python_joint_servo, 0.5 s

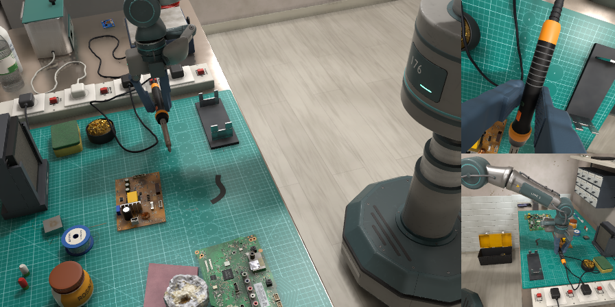R joints 9 76 41 3 64 -99, 781 -101 95, -1 5 -100, -100 2 1, 21. Torso joints 209. Camera 820 812 751, -15 -72 -68, -96 26 -6
arm.servo_j([0.151, 1.319, 0.711, 0.058, 1.122, -1.732])
arm.gripper.move(0.021)
torso.move(0.209)

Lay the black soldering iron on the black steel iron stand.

arm.servo_j([0.207, 1.047, 1.351, 0.012, 0.745, -1.780])
arm.gripper.move(0.001)
